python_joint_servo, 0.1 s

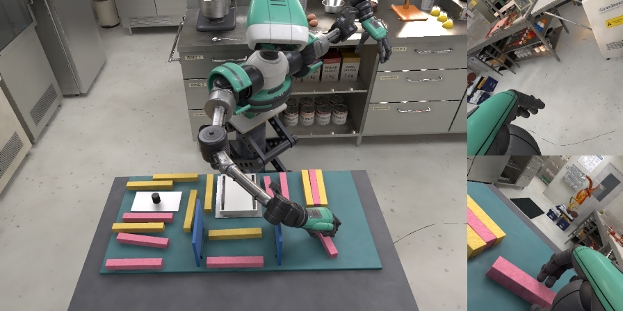R joints 99 54 -82 50 134 -71 -74, 658 -355 34, 13 21 -97, 46 85 25, 30, tips 15 24 124, 24 69 125, 6 69 125, -10 40 66, -22 39 60. L joints 124 94 -54 133 -76 103 -139, 337 312 249, 0 0 -100, -100 0 0, 96, tips 15 12 123, 21 -106 124, 4 -106 125, -13 -107 122, -28 -104 102. Torso joints 159. Base. Camera 1005 -956 933, -58 47 -66, 66 75 -5
right.servo_j([1.722, 0.941, -1.434, 0.874, 2.332, -1.246, -1.284])
right.gripper.move(0.030)
right.move_thumb(0.015, 0.024, 0.124)
right.move_index(0.024, 0.069, 0.125)
right.move_middle(0.006, 0.069, 0.125)
right.move_ring(-0.010, 0.040, 0.066)
right.move_little(-0.022, 0.039, 0.060)
left.servo_j([2.156, 1.643, -0.941, 2.324, -1.324, 1.796, -2.426])
left.gripper.move(0.096)
left.move_thumb(0.015, 0.012, 0.123)
left.move_index(0.021, -0.106, 0.124)
left.move_middle(0.004, -0.106, 0.125)
left.move_ring(-0.013, -0.107, 0.122)
left.move_little(-0.028, -0.104, 0.102)
torso.move(0.159)
base.move(0.000, 0.000, 0.000)

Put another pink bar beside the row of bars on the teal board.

right.servo_j([1.721, 0.940, -1.434, 0.872, 2.332, -1.246, -1.285])
right.gripper.move(0.021)
right.move_thumb(0.015, 0.029, 0.124)
right.move_index(0.024, 0.065, 0.125)
right.move_middle(0.007, 0.065, 0.125)
right.move_little(-0.021, 0.039, 0.060)
